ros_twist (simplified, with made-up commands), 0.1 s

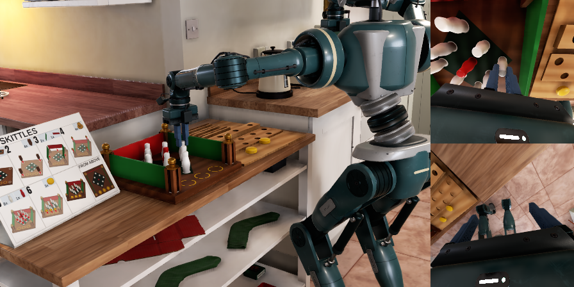R 389 -150 1049, 0 0 -100, 0 -100 0, 110. L 297 565 817, 0 0 -100, 19 -98 0, 15. Base. Camera -1144 1167 1295, 85 -43 -30, -46 -89 -4

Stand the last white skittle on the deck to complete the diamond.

right_twist: {linear: {x: 0.000, y: 0.000, z: 0.000}, angular: {x: 0.00, y: 0.00, z: 0.00}}
right_gripper: {position: 0.110}
left_twist: {linear: {x: 0.000, y: 0.000, z: 0.000}, angular: {x: 0.00, y: 0.00, z: 0.00}}
left_gripper: {position: 0.043}
cmd_vel: {linear: {x: 0.000, y: 0.000}, angular: {z: 0.00}}
